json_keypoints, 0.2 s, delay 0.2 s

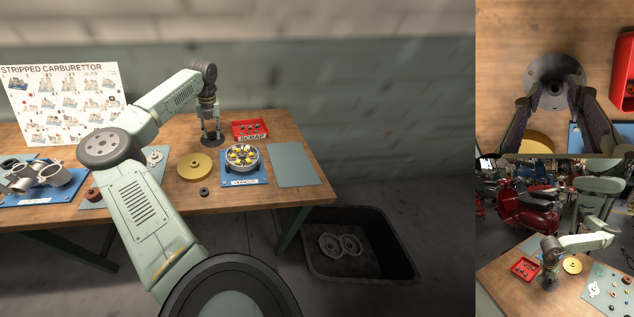R 819 49 30, 0 0 -100, 1 -100 0, 39. Base. Head -5 46. Camera 236 -7 483, 69 -6 -72, -9 -100 0
{"arm": {"points": [819.8, 49.0, 150.3, 819.1, 78.4, 30.2, 819.4, 19.0, 30.4]}, "base": [0.0, 0.0, 0.000], "head": [-0.091, 0.809]}

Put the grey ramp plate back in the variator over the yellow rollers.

{"arm": {"points": [819.5, 48.7, 143.5, 818.9, 78.2, 23.4, 819.2, 18.7, 23.5]}, "base": [0.2, 0.0, 0.000]}
